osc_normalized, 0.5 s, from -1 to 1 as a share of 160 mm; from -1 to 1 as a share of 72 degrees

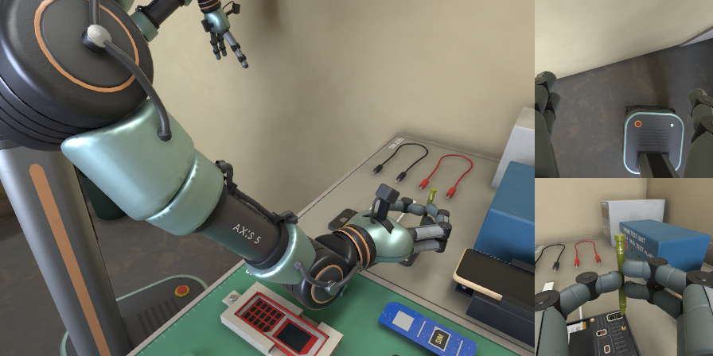R 369 -510 81, 100 0 -3, 0 -100 2, 0, tips 0 -10 130, 12 6 131, -12 6 131. L 440 241 161, 37 0 -93, 0 -100 0, 126, tips 0 75 145, 12 -74 147, -12 -74 147. Base. Camera -75 -741 398, 47 72 -51, 84 -55 0

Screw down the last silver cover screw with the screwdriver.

[-0.001, -0.002, -0.016, 0.000, 0.000, 0.000, 1.00, 0.000, 0.000, 0.000, 0.000, 0.000, 0.000, 0.000, 0.000, 0.000, 0.000, 0.000, 0.000, 0.000, 0.000, 0.000, -1.00, 0.000, 0.000, 0.000, 0.000, 0.000, 0.000, 0.000, 0.000, 0.000, 0.000, 0.000, 0.000]
